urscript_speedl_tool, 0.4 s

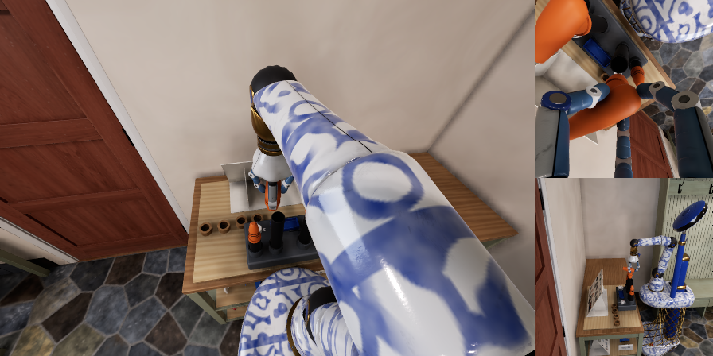R 13 380 306, 1 100 3, -89 3 -46, 38, tips 0 -28 146, 23 12 146, -24 13 145. Base. Camera 779, 0 73 69, 100 0 0

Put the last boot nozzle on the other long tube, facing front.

speedl(in_tool([0.037, -0.027, 0.043, -0.01, -0.02, -0.53]), a=5)
rq_move(213)
set_thumb([0.000, 0.000, 0.000])
set_index([0.000, 0.000, 0.000])
set_middle([0.000, 0.000, 0.000])
set_base([0.000, 0.000, 0.000])
